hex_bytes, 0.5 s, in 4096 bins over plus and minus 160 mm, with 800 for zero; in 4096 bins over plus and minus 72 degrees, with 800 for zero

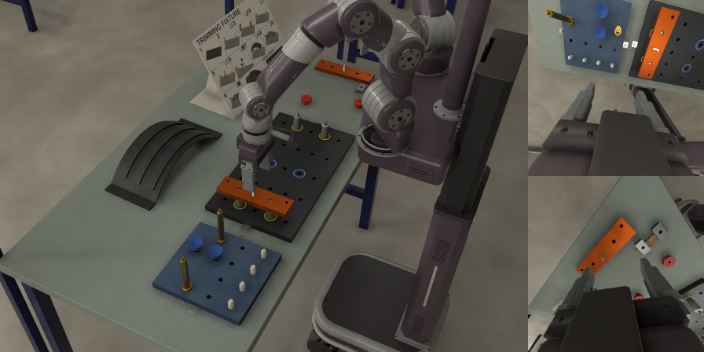R 331 1175 1899, 1 100 0, 45 -1 -89, 85. L -17 1019 1061, 0 100 0, 45 0 89, 74. Base. Camera 1320, 0 69 72, 100 0 0

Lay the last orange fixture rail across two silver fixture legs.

80D6ADA6D7FC800C4520A804801801800800800372800800800
